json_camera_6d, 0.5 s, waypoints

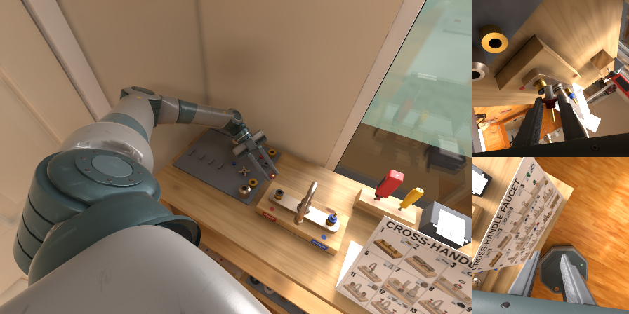R 488 274 300, 0 66 75, -21 73 -65, 40. L 136 68 837, 59 80 2, 80 -60 2, 28. Base. Head 47 48. Camera 815, 0 -67 -75
{"right": {"position": [0.488, 0.274, 0.300], "rotation": [0.978, 0.154, -0.142, -0.209, 0.733, -0.647], "gripper": 0.040}, "left": {"position": [0.136, 0.068, 0.837], "rotation": [-0.026, 0.001, 1.000, 0.803, -0.595, 0.022], "gripper": 0.028}, "base": [0.000, 0.000, 0.000], "head": [0.825, 0.840]}

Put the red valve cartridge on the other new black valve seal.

{"right": {"position": [0.488, 0.275, 0.300], "rotation": [0.978, 0.154, -0.142, -0.209, 0.734, -0.647], "gripper": 0.040}, "left": {"position": [0.144, 0.081, 0.815], "rotation": [-0.127, 0.430, 0.894, 0.631, -0.661, 0.407], "gripper": 0.018}, "base": [0.000, 0.000, 0.000], "head": [0.825, 0.840]}
